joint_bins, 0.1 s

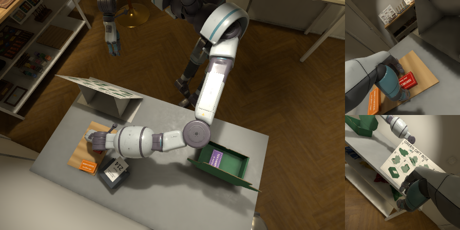R joints 74 101 -59 143 88 -37 -1, 447 -299 1027, 6 7 -100, 70 71 9, 28, tips 22 34 153, 30 82 155, 6 82 155. L joints 100 36 -86 78 92 -46 -26, 860 86 887, 6 0 -100, -49 87 -3, 62, tips 21 -17 153, 30 -99 155, 6 -100 154. Torso joints 466. Base. Camera 642 578 1893, -20 -32 -93, -78 62 -5

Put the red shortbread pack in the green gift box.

128 127 128 128 128 128 128 60 128 128 128 128 128 128 128 128 128 127 128 128 127 128 128 127 133 128 128 128 128 128 128 128 128 128 128 128 128 128
